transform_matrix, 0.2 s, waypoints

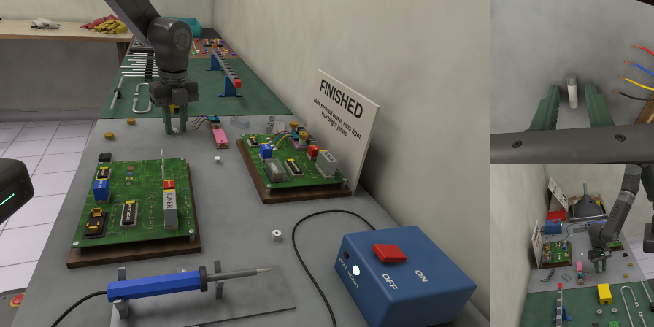R 368 397 14, 0 0 -100, 76 65 0, 30. Base. Camera 613 -329 361, -7 86 -51, 99 12 7
matrix: -0.648 0.762 -0.002 0.368 0.762 0.648 0.001 0.397 0.002 -0.001 -1.000 0.014; gripper: 0.030
base: 0.000 0.000 0.000

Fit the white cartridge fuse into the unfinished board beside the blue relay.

matrix: -0.648 0.762 0.003 0.368 0.762 0.648 0.003 0.398 0.000 0.004 -1.000 0.014; gripper: 0.000
